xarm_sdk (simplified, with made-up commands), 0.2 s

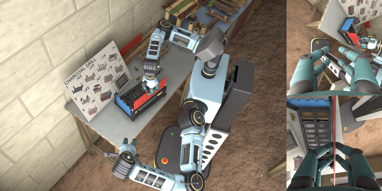R 323 30 990, -4 -3 -100, -87 48 2, 0, tips 19 -5 130, 19 7 131, -19 6 131, -19 -6 130. L 302 433 1100, 13 -63 -77, 14 -75 64, 20, tips 19 18 131, 19 -18 131, -19 -18 131, -19 18 131. Base. Camera 142 840 2157, 15 -54 -83, -95 -31 3
right.set_servo_cartesian([322.9, 30.3, 990.1, 178.8, -2.8, -119.0])
right.set_gripper_position(0)
right.move_thumb(18.9, -5.4, 130.1)
right.move_index(18.6, 6.6, 130.7)
right.move_middle(-18.6, 6.4, 130.5)
right.move_ring(-18.6, -5.7, 130.1)
left.set_servo_cartesian([301.7, 433.3, 1099.9, 140.2, -0.2, 11.0])
left.set_gripper_position(150)
left.move_thumb(18.6, 17.6, 131.4)
left.move_index(18.6, -18.3, 131.1)
left.move_middle(-18.6, -17.7, 131.0)
left.move_ring(-18.6, 17.7, 131.0)
base.move(0.0, 0.0, 0.0)

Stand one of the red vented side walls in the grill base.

right.set_servo_cartesian([323.1, 30.9, 984.6, 178.5, -2.2, -119.0])
right.move_thumb(18.9, 20.7, 112.0)
right.move_index(18.6, -33.3, 95.6)
right.move_middle(-18.6, -32.7, 96.2)
right.move_ring(-18.6, 32.5, 96.7)
left.set_servo_cartesian([301.6, 433.1, 1100.0, 140.2, -0.2, 11.0])
left.set_gripper_position(153)
left.move_index(18.6, -18.4, 130.8)
left.move_middle(-18.6, -18.0, 131.1)
left.move_ring(-18.6, 18.0, 131.1)
base.move(0.1, 0.1, 0.0)
